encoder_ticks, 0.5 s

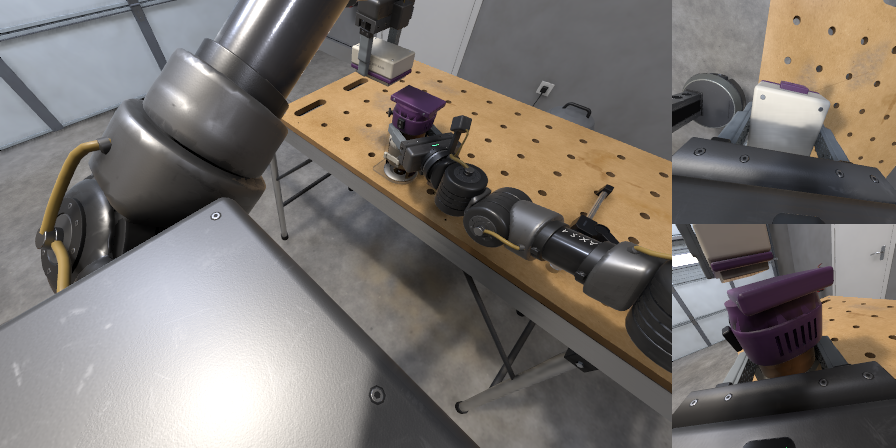R joints 80 -13 -111 67 19 -20 -91, 594 327 127, 47 88 -4, 88 -47 0, 67. L joints 128 -4 122 71 70 47 113, 591 436 230, 0 9 -100, 100 0 0, 72. Torso joints 707. Camera 102 54 493, 41 42 -81, 72 -70 0
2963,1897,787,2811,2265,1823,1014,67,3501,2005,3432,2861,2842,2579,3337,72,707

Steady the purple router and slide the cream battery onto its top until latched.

2965,1900,788,2816,2265,1819,1014,57,3508,1960,3437,2897,2844,2567,3346,63,707
